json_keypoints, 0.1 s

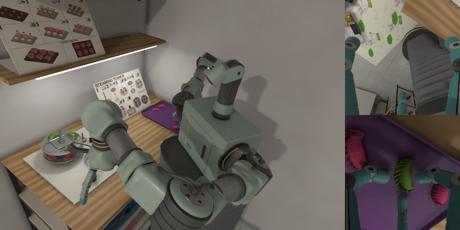R -199 -572 832, 0 0 -100, 89 45 0, 45, tips 0 -31 133, 26 15 133, -26 15 133. L 450 49 1175, 0 0 -100, 0 -100 0, 142, tips 0 82 147, 71 -41 147, -71 -41 147. Base. Camera 522 495 1721, -43 -72 -55, -89 43 13
{"right": {"points": [-199.2, -571.7, 952.5, -228.4, -586.4, 832.5, -170.2, -557.1, 832.4], "thumb": [0.0, -30.8, 132.7], "index": [26.2, 15.2, 132.6], "middle": [-26.4, 15.3, 132.6]}, "left": {"points": [450.0, 49.2, 1295.4, 449.7, -31.8, 1175.4, 449.6, 130.3, 1175.4], "thumb": [0.0, 82.0, 146.6], "index": [71.1, -41.0, 146.5], "middle": [-71.1, -41.0, 146.5]}, "base": [0.0, 0.0, 0.000]}

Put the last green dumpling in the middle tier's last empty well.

{"right": {"points": [-198.6, -572.2, 943.6, -227.9, -586.9, 823.7, -169.7, -557.6, 823.6], "thumb": [0.0, -30.8, 132.9], "index": [26.3, 15.3, 132.6], "middle": [-26.5, 15.4, 132.5]}, "left": {"points": [450.1, 49.0, 1295.3, 449.7, -32.0, 1175.2, 449.7, 130.1, 1175.3]}}
